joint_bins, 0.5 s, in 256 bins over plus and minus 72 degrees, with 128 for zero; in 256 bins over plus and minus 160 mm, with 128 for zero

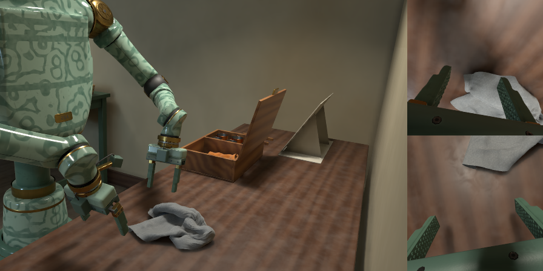R joints 53 39 -90 94 86 -57 -20, 381 -107 71, 0 40 -91, 100 0 -1, 110. L joints 31 37 -59 98 77 -86 -6, 379 150 68, 3 -25 -97, 98 18 -2, 68. Torso joints 482. Base. Camera 903 -681 516, -41 87 -28, 89 45 7

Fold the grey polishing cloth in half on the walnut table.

128 128 128 128 128 128 128 255 133 114 120 124 122 108 163 109 128 128 128 128
